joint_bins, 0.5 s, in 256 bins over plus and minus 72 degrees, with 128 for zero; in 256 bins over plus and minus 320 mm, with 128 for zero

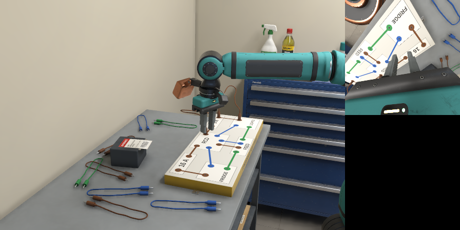R joints 10 -9 99 -2 88 42, 563 -95 190, 2 -4 -100, 78 62 -1, 27. Base. Camera 721 1123 703, -3 -93 -35, -100 4 -1

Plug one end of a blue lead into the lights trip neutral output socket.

111 140 127 140 148 99 63 128 128 128
